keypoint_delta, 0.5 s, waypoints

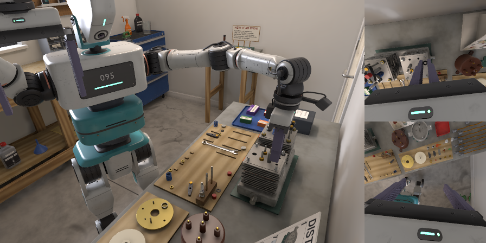R -289 192 448, 0 100 0, -84 0 -55, 128. L 258 454 560, -1 100 0, -52 -1 -86, 15. Base. Camera 652, -2 50 87, 100 5 0

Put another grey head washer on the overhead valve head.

R500500500500500500500500500 L507520496504500505501499497 B500500500
